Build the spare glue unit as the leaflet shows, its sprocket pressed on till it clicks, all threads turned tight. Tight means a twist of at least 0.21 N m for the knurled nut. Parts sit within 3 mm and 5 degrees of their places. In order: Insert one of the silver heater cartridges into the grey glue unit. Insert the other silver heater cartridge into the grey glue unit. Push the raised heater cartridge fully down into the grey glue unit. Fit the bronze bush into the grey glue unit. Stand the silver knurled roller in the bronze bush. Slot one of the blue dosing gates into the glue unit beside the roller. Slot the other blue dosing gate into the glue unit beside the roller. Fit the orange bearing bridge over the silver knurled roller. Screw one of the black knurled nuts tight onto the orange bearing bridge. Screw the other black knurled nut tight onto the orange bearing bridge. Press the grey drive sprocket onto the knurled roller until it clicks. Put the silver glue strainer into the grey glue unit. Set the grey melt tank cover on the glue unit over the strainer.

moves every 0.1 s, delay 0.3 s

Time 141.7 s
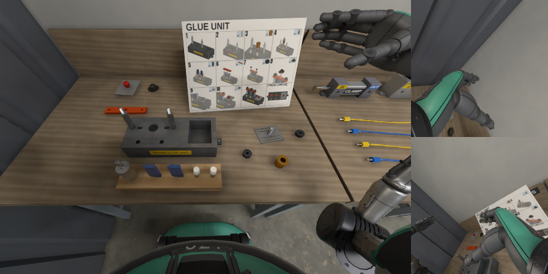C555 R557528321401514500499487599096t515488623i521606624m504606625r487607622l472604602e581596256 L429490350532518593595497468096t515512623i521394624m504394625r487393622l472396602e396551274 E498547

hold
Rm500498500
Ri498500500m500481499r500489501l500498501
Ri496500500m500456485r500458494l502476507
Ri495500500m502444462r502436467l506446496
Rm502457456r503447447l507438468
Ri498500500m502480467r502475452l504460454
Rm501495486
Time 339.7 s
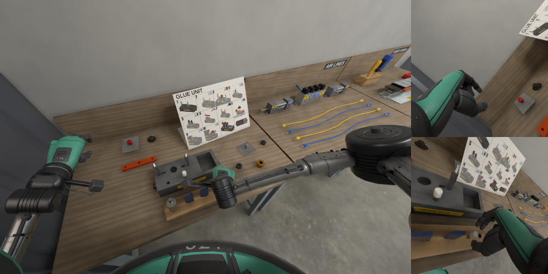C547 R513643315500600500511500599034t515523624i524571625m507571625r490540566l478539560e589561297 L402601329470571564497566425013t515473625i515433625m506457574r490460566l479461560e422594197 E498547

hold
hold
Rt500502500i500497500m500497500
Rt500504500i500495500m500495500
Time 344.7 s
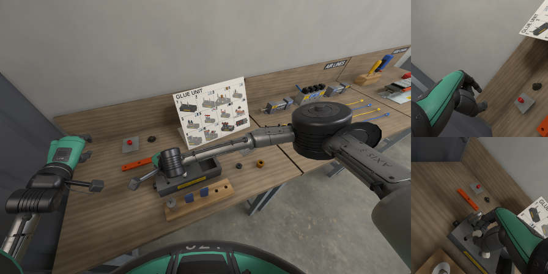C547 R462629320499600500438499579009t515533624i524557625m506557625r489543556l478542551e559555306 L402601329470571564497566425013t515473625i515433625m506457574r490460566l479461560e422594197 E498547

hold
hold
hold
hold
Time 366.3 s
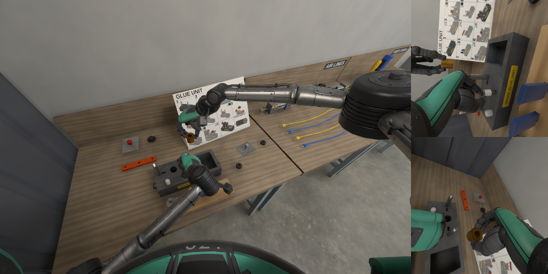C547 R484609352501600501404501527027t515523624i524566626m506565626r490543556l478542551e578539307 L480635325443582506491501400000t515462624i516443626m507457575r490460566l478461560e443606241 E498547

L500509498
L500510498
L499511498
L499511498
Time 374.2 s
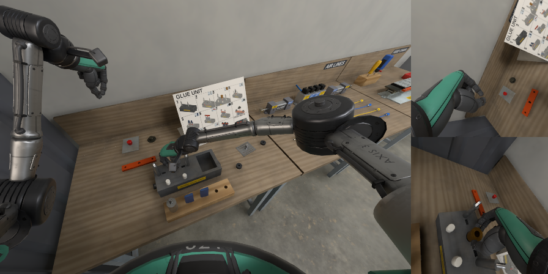C547 R465639336500600501407500536027t515523624i524566626m506564625r490543556l478542551e560551307 L417565356474597502491500400000t515462624i516444625m507457575r490460566l478461560e409577275 E498547

R501499500500502501500
R501499500500502501500
R500500500500502500500
R500500500500502500500
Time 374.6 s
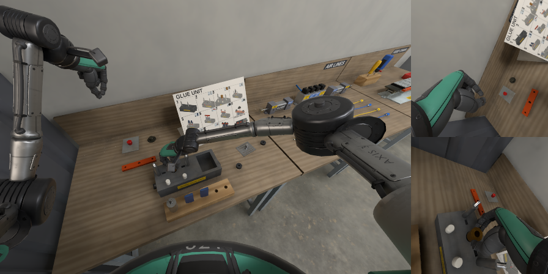C547 R465639336500600501408500539027t515523624i524566626m506564625r490543556l478542551e560552307 L417565356474597502491500400000t515462624i516444625m507457575r490460566l478461560e409577275 E498547

R500500500500502500500t502515496m500495498
R501500499500502500500
R501499499500502500500
R501499500500502500500
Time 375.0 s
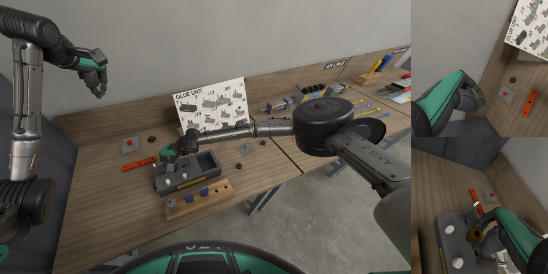C547 R465639336500600501409499542027t515523624i524566626m506564625r490543556l478542551e560552307 L417565356474597502491500400000t515462624i516444625m507457575r490460566l478461560e409577275 E498547

R500500501500502500500
hold
R500499500500502500500
hold
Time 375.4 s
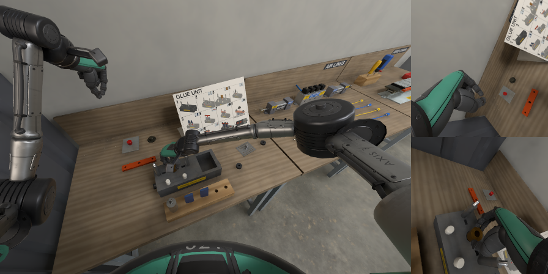C547 R465639336500600500410499544027t516524624i524566626m507565625r490543556l478542551e561553307 L417565356474597502491500400000t515462624i516444625m507457575r490460566l478461560e409577275 E498547

R501500500500502500500
R501500500500502500500
R500500499
R500501499
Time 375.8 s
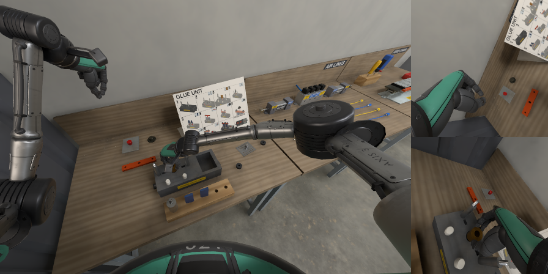C547 R465639336500600500412499547027t516524624i524566626m507565625r490543556l478542551e561554306 L417565356474597502491500400000t515462624i516444625m507457575r490460566l478461560e410577275 E498547

R500502499
R500502500
R500501500
R500501500
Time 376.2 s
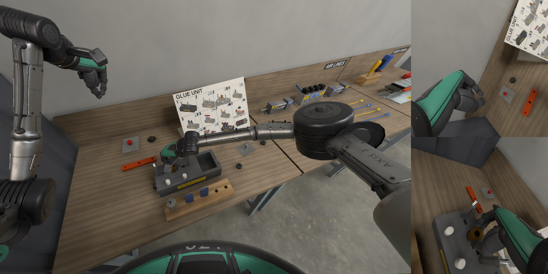C547 R465640336500600500412499548027t516524624i524566626m507565625r490543556l478542551e561555306 L417565356474597502491500400000t515462624i516444625m507457575r490460566l478461560e409577275 E498547

R500501500
R501502500
R501504500
R501506500
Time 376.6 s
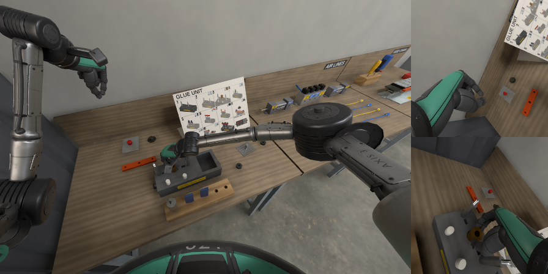C547 R465641336499600500412499548027t516524624i524566626m507565625r490543556l478542551e561555306 L417565356474597502491500400000t515462624i516444625m507457575r490460566l478461560e409577275 E498547

R501499500
Rt500513497i498489497m500495499
hold
hold
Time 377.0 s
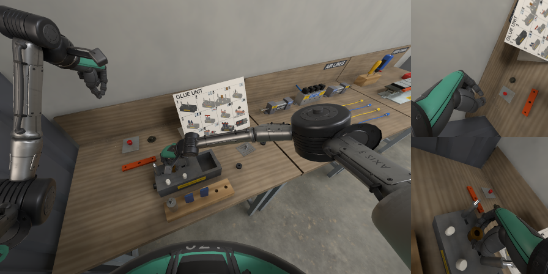C547 R464641336499600500412499548026t517525624i524567626m507565625r490543556l478542551e560555306 L417565356474597502491500400000t515462624i516444625m507457575r490460566l478461560e410577275 E498547

R500499500
hold
R500497500
R500493500
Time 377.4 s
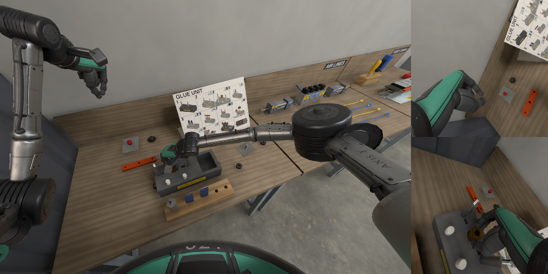C548 R465641336500600500412499548026t516525624i524567626m507565625r490543556l478542551e560555306 L417565356474597502491500400000t515462624i516444625m507457575r490460566l478461560e409577275 E498547

R500492500
R500495500
hold
hold
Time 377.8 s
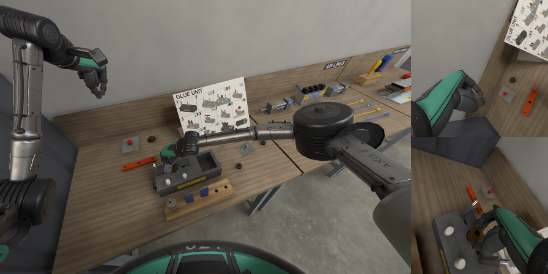C547 R465639336500600500412500548026t516524624i524567626m507565625r490543556l478542551e561554306 L417565356474597502491500400000t515462624i516444625m507457575r490460566l478461560e409577275 E498547

R500499499
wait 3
R500499500500501501500
hold
R500500500499500501500
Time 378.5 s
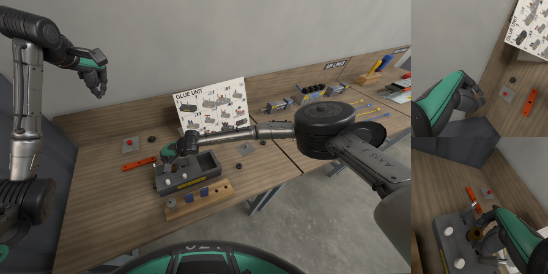C547 R465639336500600500412499548026t516524624i524567626m507565625r490543556l478542551e561554306 L417565356474597502491500400000t515462624i516444625m507457575r490460566l478461560e409577275 E498547

R501501500499500502500
R501501500499501502500
R501500500499501501500
R500500500499501501500
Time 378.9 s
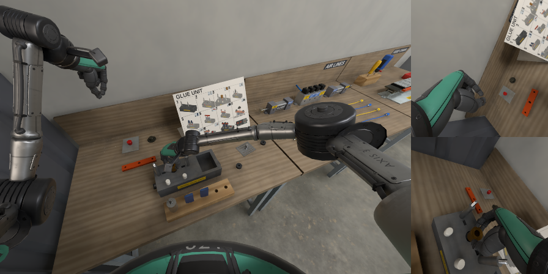C547 R465639336498600499413498549026t516524624i524567626m507565625r490543556l478542551e562554306 L417565356474597502491500400000t515462624i516444625m507457575r490460566l478461560e409577275 E498547

R500500500499501502500
R501500500
R501501500499500501500
R501501500499500501500
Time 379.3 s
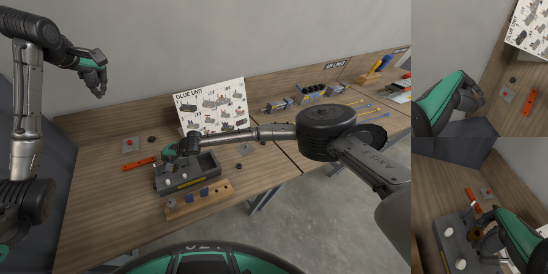C547 R465639336496600498414497550026t515524624i524567626m507565625r490543556l478542551e562555306 L417565356474597502491500400000t515462624i516444625m507457575r490460566l478461560e409577275 E498547

R500501500
R500501500
R500501499
R500501499
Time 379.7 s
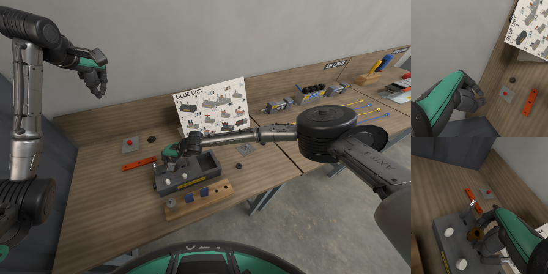C547 R465640336494600497414496550026t515524624i524567626m507565625r490543556l478542551e563556306 L417565356474597502491500400000t515462624i516444625m507457575r490460566l478461560e409577275 E498547

R500501500
R500501500
R501502500
R500503500
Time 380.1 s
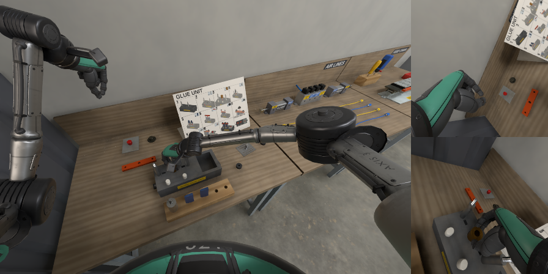C547 R465641336494600497414496551026t515524624i524567626m507565625r490543556l478542551e563556306 L417565356474597502491500400000t515462624i516444625m507457575r490460566l478461560e409577275 E498547

R500504500
R500505499
R500505499
R500505500
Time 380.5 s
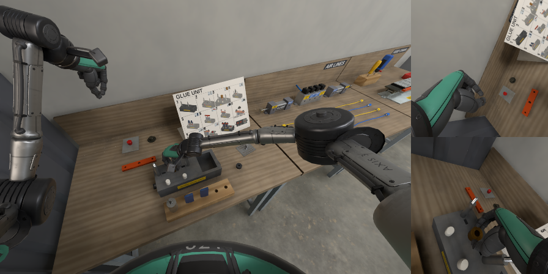C547 R465642336494600497414497551026t515524624i524567626m507565625r490543556l478542551e562557305 L417565356474597502491500400000t515462624i516444625m507457575r490460566l478461560e409577275 E498547

R500504500
R500503500
R500499500
hold
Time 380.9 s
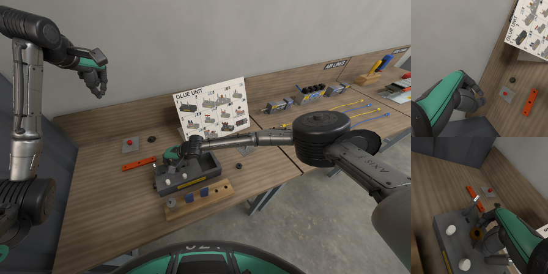C547 R465645336494600497414496551026t515524624i524567626m507565625r490543556l478542551e562559305 L417565356474597502491500400000t515462624i516444625m507457575r490460566l478461560e409577275 E498547

hold
hold
hold
hold
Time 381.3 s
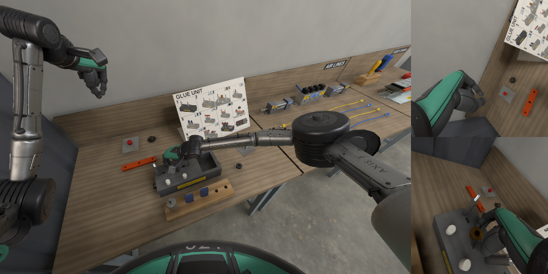C547 R465645336494600497414497551026t515524624i524567626m507565625r490543556l478542551e562559305 L417565356474597502491500400000t515462624i516444625m507457575r490460566l478461560e409577275 E498547

R500500499t501511498i499491497
Rt501505499i500496499m500498499
Rt500499500i500501500m500501500
hold
R501500500t500498500i499502500m500502500
Rt500497500i500502500m500503500
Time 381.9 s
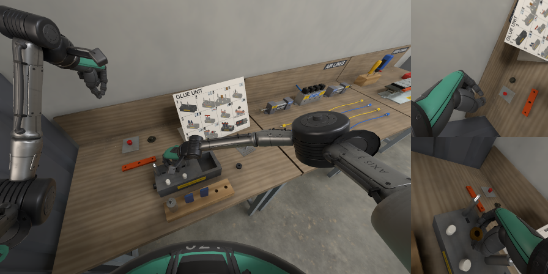C547 R465645336494600497414496551028t515523624i524567626m507565625r490543556l478542551e562559305 L417565356474597502491500400000t515462624i516444625m507457575r490460566l478461560e409577275 E498547

Rt500495500i500505500m500505500
Rt500489500i500511499m500511500r500500503l500500503
Rt500488500i500509499r500498506l501498505
Rt500488500r501496505l500499503
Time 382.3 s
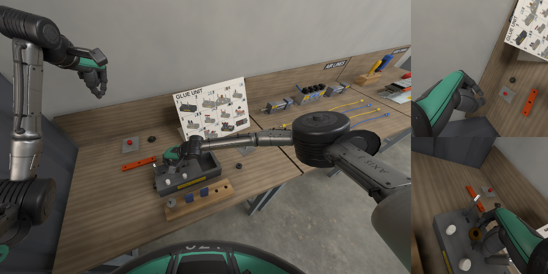C547 R465645336494600497414496551033t515521624i524570626m507569626r490543556l478542551e562559305 L417565356474597502491500400000t515462624i516444625m507457575r490460566l478461560e409577275 E498547

Rt500492500i500501500r500498505l501498505
Rr500501503
R500499500r500501503
R500492499t500500501r500500502l500500502
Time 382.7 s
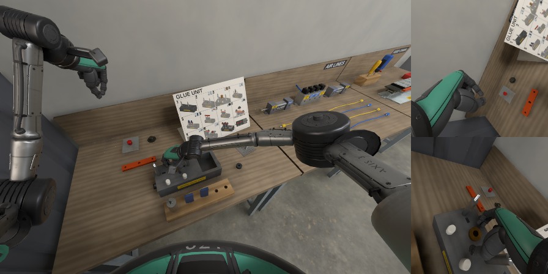C547 R465645336494600497414496551054t515510624i524579625m507578626r490540561l478540555e562559305 L417565356474597502491500400000t515462624i516444625m507457575r490460566l478461560e409577275 E498547

R500483498499501500500t500503501i500501500m500502500r500499502
R502478489499503500500t500505501i500499500m500501500
R503477478500506499500t500510500i500497500m499498499r500500499l501500499
R503480465501509498500t500503500i500501500m500501500r500500501l501500500
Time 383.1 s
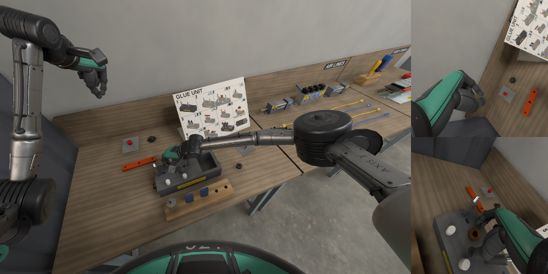C547 R465641336494600496414497551056t515508624i524579625m507578626r490541565l478539559e563557305 L417565356474597502491500400000t515462624i516444625m507457575r490460566l478461560e409577275 E498547

R503483456501511498500t500502500m500501500e513507495
R504485452501513498500r500500501e508508496
R504486452500513497500
R503487455500512497500
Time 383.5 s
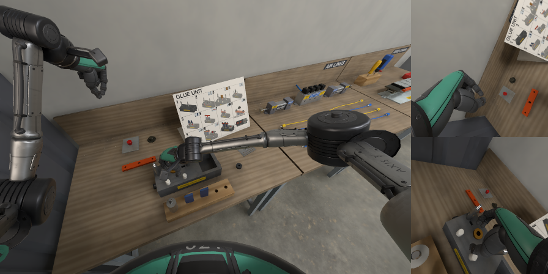C547 R467633325495600497420498559049t515514625i524578625m506579625r490540565l479539559e569557305 L417565356474597502491500400000t515462624i516444625m507457575r490460566l478461560e409577275 E498547

R502488460500510498500
R502491468500508498500
R502494477500506498500
R501497488e494500501
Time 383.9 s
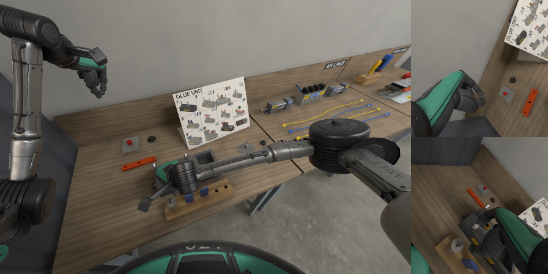C547 R469627305498600499432499574051t515513625i524580625m507580625r490540566l479539559e571561303 L417565356474597502491500400000t515462624i516444625m507457575r490460566l478461560e409577275 E498547

R500500495
R500500499
hold
hold
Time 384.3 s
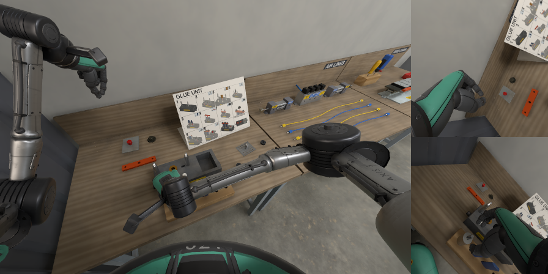C547 R470624297499600500438499578051t515513625i524580625m507580625r490540566l479539559e568564302 L417565356474597502491500400000t515462624i516444625m507457575r490460566l478461560e409577275 E498547

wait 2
R501511501
R501521502
R502525501
R501523501501500500500
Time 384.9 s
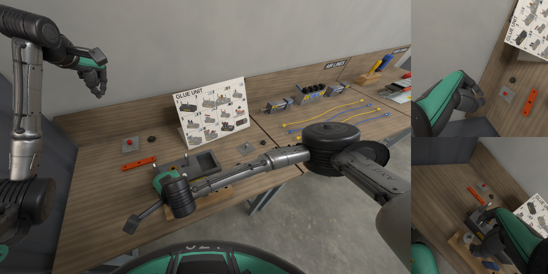C547 R470625297499600500437500578051t515513625i524580625m507580625r490540566l479539559e568563302 L417565356474597502491500400000t515462624i516444625m507457575r490460566l478461560e409577275 E498547

R501522501e497507496
R500520500e497505497
R500518500
R500515500
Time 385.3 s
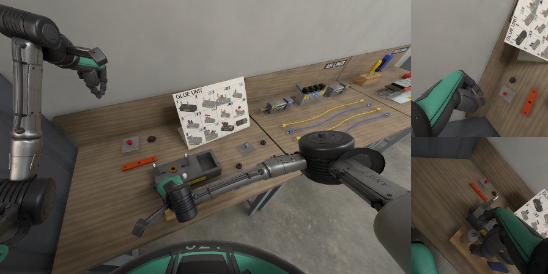C547 R470635298500600500438500578051t515513625i524580625m507580625r490540566l479539559e568568300 L417565356474597502491500400000t515462624i516444625m507457575r490460566l478461560e409577275 E498547

R501508500
R500503499
R500500500
Rt500503500i500497500m500497500
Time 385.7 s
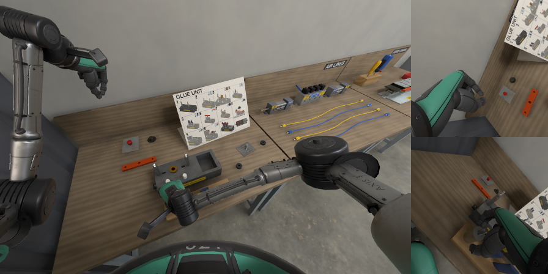C547 R470643298500600500438500578051t515513625i524580625m507580625r490540566l479539559e567571298 L417565356474597502491500400000t515462624i516444625m507457575r490460566l478461560e409577275 E498547

Rt500506500i500495500m500495500
Ri500495500m500495500
Rt500505500i500495500m500495500
Rt500505500i500495500m500495500
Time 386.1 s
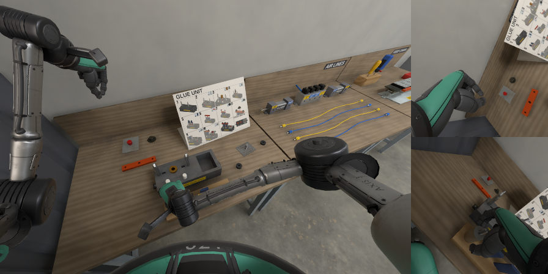C547 R470643298500600500438500578047t515516625i524577625m506577625r490540566l479539559e567571298 L417565356474597502491500400000t515462624i516444625m507457575r490460566l478461560e409577275 E498547

Rt500505500i500495500m500495500
Rt500505500i500495500m500495500
Rt500506500i500495500m500495500
Rt500501499i500495500m500495500
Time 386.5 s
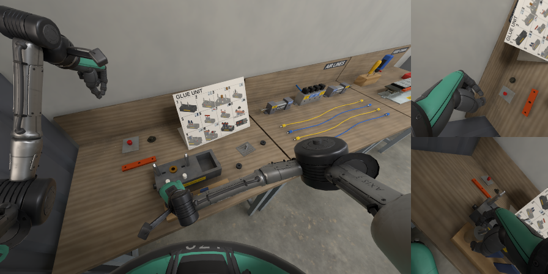C547 R470643298500600500438500578034t515522625i524571625m506571625r490540566l479539559e567571298 L417565356474597502491500400000t515462624i516444625m507457575r490460566l478461560e409577275 E498547

Rt500500499i500499500m500495500
Rt500508498i499497499m500498499
Rt501519496i499493498m500495498r500500497l500500498
Rt502528492i499489497m499492496
Rt503528492i499488497m499490496r500500497l501500497
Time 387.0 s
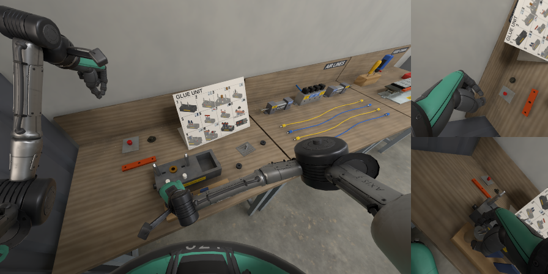C547 R470643298500600500438499578030t515522625i524568626m506566626r490540566l479539559e567571298 L417565356474597502491500400000t515462624i516444625m507457575r490460566l478461560e409577275 E498547

Rr500500497
Rm500489495r500500497l501500498
Ri498487496r500500497l500500498
Rr500500497l500500498
